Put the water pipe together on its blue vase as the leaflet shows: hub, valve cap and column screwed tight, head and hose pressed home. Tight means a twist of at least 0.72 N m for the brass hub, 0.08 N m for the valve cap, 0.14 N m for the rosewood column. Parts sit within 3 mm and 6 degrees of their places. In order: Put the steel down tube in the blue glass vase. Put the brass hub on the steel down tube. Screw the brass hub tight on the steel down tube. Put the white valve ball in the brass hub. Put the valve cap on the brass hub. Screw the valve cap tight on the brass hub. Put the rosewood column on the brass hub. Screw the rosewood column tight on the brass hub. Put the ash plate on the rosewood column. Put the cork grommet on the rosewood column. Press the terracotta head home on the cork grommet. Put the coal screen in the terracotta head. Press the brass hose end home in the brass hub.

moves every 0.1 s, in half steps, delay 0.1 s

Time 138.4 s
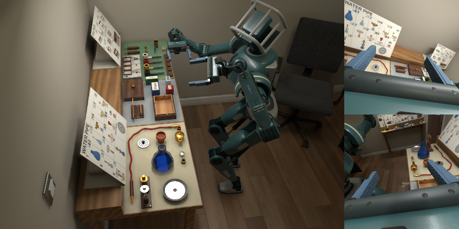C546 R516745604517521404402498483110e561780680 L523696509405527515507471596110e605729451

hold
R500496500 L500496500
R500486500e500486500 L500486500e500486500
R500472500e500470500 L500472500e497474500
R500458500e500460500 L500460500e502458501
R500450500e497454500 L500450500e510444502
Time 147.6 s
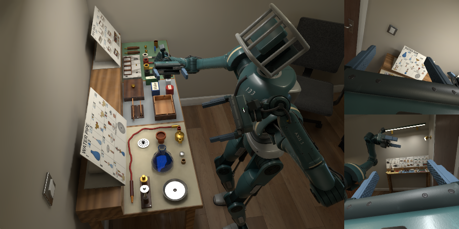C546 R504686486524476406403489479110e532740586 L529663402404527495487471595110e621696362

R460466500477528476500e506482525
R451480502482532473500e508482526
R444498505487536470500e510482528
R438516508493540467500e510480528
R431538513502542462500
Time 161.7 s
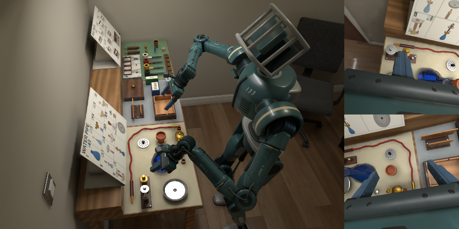C546 R493764533443582490483501598110e546721611 L480766426433574496493500600000e572755387

L499508496500498500500
L497516491500498500540
L493532483500496500500
L490542476500492500500
L490546474500492500500
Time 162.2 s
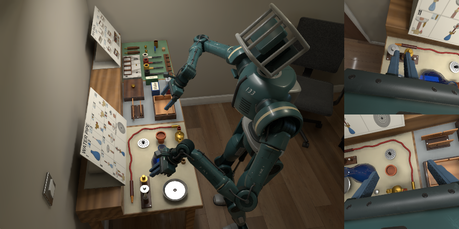C546 R493764533443582490483500598110e546721611 L479771423434575494491500600016e573756387

L492544476500494500500
L493532481500494500500
L496518489
L499508496
hold
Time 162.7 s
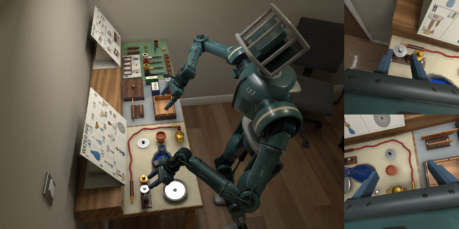C546 R493764533443582490483500598110e546721611 L477779418434575491486500599040e576758387

hold
hold
L488510498
L478522497
L470532497
L470534497
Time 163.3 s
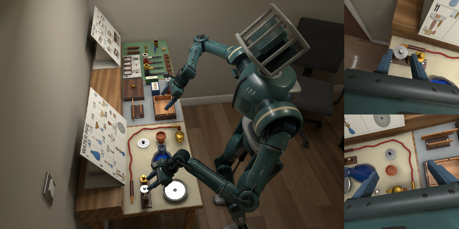C546 R493764533443582490483500598110e546721611 L475782418434575491486500599040e575758388

L478526497
L488516498
L494506499
hold
hold
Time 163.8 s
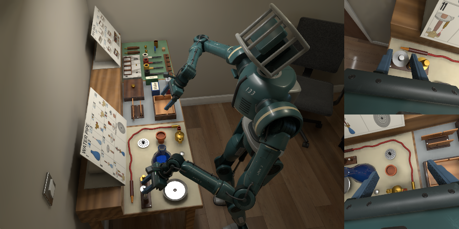C546 R493764533443582490483500598110e546721611 L470788417434575491486500599040e573759390

L500500500500500500460
hold
hold
hold
hold
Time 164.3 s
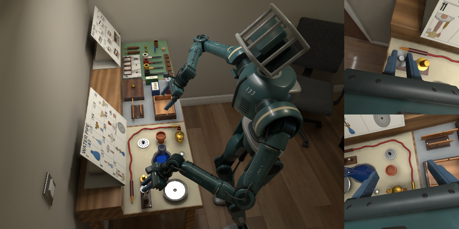C546 R493764533443582490483500598110e546721611 L470788417434575491486500599016e573759390

hold
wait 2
L500488500
L500474500
L500454500e488492500
L502438500
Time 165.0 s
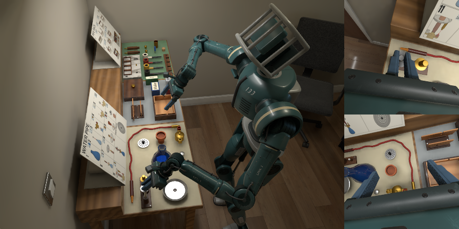C546 R493764533443582490483500598110e546721611 L470785417434575491486500599012e572758390

L506430503
L509430506498502500500
L525440520498506498500
L543452537500510498500
L555462551500514500500
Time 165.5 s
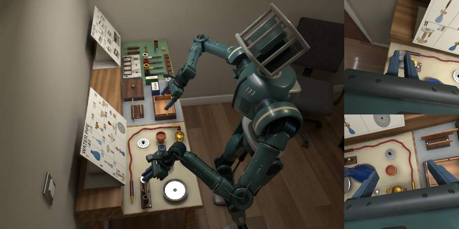C546 R493764533443582490483500598110e546721611 L473768419435575492488501599012e569754388

L561468562500516500500
L559472574500518500500e498508510
L554474580500518500500e489510518
L550474583500518500500e480508525
L545474584500518500500
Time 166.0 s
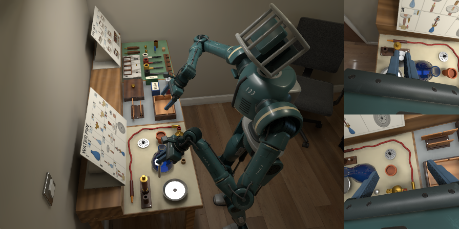C546 R493764533443582490483500598110e546721611 L488759437434575501503501600012e569754389

L545474588500518498500
L546474590502520498500
L547474584500522500500
L545478572500520500500
L532484552500516500500
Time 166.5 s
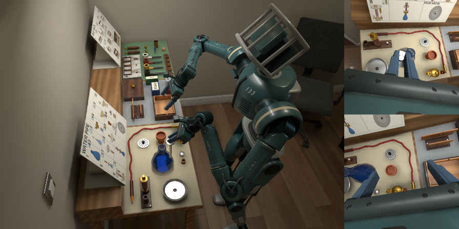C546 R493764533443582490483500598110e546721611 L500752460435575513520501598012e560755398

L519490531500510500500
L510496514500506500500
hold
L500500498
hold
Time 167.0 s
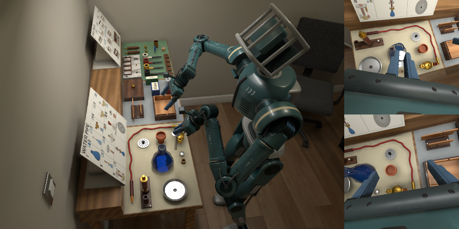C546 R493764533443582490483500598110e546721611 L505749468437575519529501596012e557754401

hold
hold
L485500506
L468502509
L451502514
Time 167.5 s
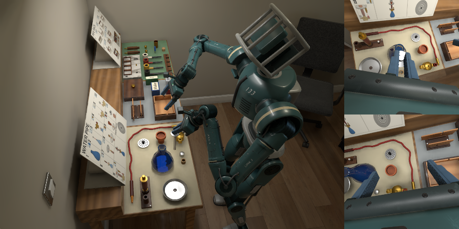C546 R493764533443582490483500598110e546721611 L503749468437575519529501596012e557754402

L441502517502500498500
L441508517
L449520516
L468544511
L487568504
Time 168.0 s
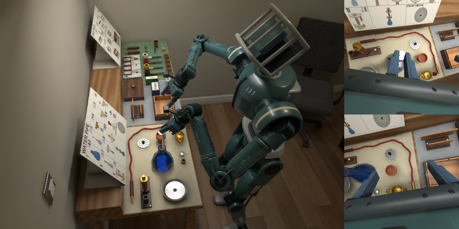C546 R493764533443582490483500598110e546721611 L490752472438576519529499596012e552752406

L498582500
L500584500
L500572500e533530495
L502558500e529524498
L502540500e518516499
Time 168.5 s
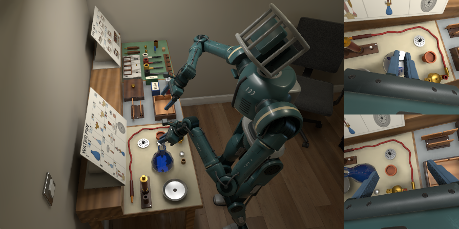C546 R493764533443582490483501598110e546721611 L488773473437575519529500596012e560760404

L500526500
L500522500
L500520500
L500516500
L500508500
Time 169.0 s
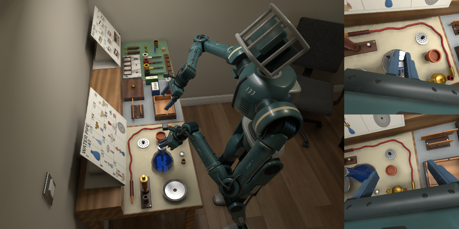C546 R493764533443582490483500598110e546721611 L488781473437576519529500596012e563762404

L500504500
hold
hold
L500500500500500500518
hold
hold
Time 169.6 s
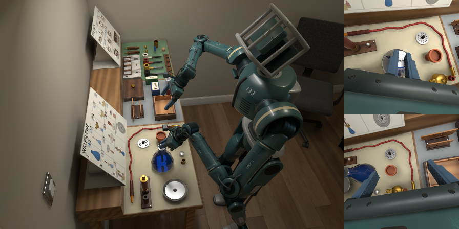C546 R493764533443582490483500598110e546721611 L488781473437575519529500596019e564763404

hold
hold
hold
R502504498496506497476 L504496499
R505508497489518494500 L511490496
R507516495475538490500 L517486495502500502500
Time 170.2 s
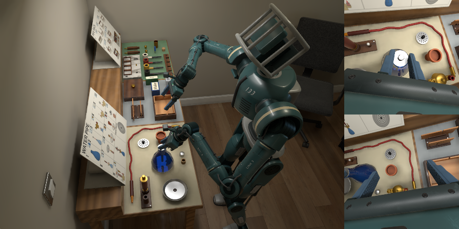C546 R493765533444582490486503599104e546722611 L489781473437575519529500596030e564763404

R511526492462560484500 L526484492503500509500
R514532490455574479500 L528498490505500519540
R516534488453582476500 L526522492509498532540
R516536488455586477500 L526542492514498541540e601538474
R516536488457586479500 L525552494515500547540
